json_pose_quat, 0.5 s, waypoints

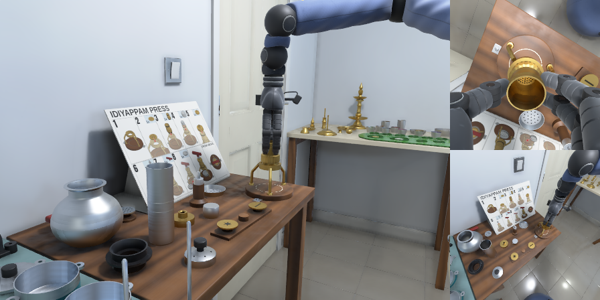R 657 -342 151, 0 0 -100, -49 87 0, 39, tips 0 -32 176, 15 31 178, -15 30 178. Base. Camera 183 575 355, 56 -80 -21, -82 -58 1
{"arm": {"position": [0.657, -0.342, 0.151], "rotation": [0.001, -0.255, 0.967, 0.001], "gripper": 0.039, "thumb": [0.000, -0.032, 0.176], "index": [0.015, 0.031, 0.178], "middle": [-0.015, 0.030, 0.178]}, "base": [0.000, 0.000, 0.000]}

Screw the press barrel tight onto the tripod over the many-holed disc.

{"arm": {"position": [0.654, -0.342, 0.151], "rotation": [0.000, 0.212, 0.977, 0.001], "gripper": 0.025, "thumb": [0.000, -0.007, 0.167], "index": [0.015, 0.010, 0.172], "middle": [-0.015, 0.011, 0.172]}, "base": [0.000, 0.000, -0.001]}
